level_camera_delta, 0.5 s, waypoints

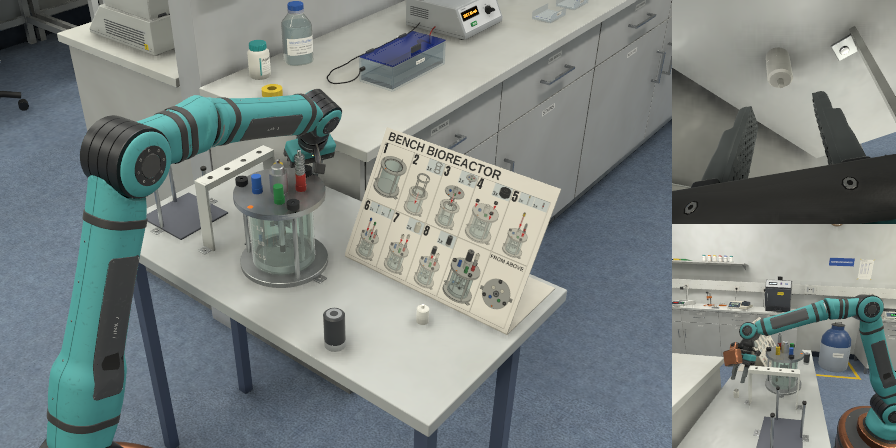R -103 985 1719, -19 91 37, -89 0 -45, 46. Camera 1072, -1 55 84, 100 3 0

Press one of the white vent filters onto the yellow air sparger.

R499521502500500500500
